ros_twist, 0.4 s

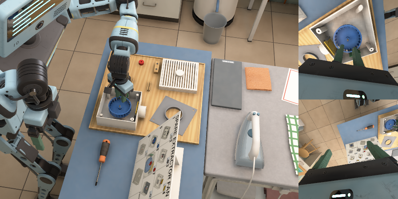R 329 -375 531, 1 0 -100, 0 100 0, 110. L 407 87 108, 0 1 -100, -82 57 0, 27. Base. Camera 686 -894 1434, -9 60 -80, 98 21 4

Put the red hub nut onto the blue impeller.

right_twist: {linear: {x: 0.000, y: 0.000, z: 0.000}, angular: {x: 0.00, y: 0.00, z: 0.00}}
right_gripper: {position: 0.110}
left_twist: {linear: {x: 0.018, y: 0.174, z: -0.007}, angular: {x: 0.00, y: 0.00, z: 1.60}}
left_gripper: {position: 0.042}
cmd_vel: {linear: {x: 0.000, y: 0.000}, angular: {z: 0.000}}
